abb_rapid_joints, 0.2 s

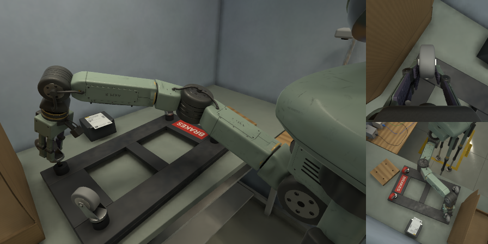R joints -23 108 -84 62 -89 82 -148, 631 598 128, 24 35 -91, 82 -57 0, 33. Torso joints 572. Base. Camera 18 380 511, 82 -29 -50, -34 -94 -1
MoveAbsJ [-23.3,108.5,-84.2,61.9,-89.3,82.4,-148.3], vmax, fine, tool0;
g_MoveTo 32.8;
Set_torso [572.4];
Set_base [0.0,0.0,0.0];

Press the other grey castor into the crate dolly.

MoveAbsJ [-22.6,107.2,-84.8,63.7,-90.0,81.0,-147.3], vmax, fine, tool0;
g_MoveTo 0.0;
Set_base [-0.2,0.0,0.0];
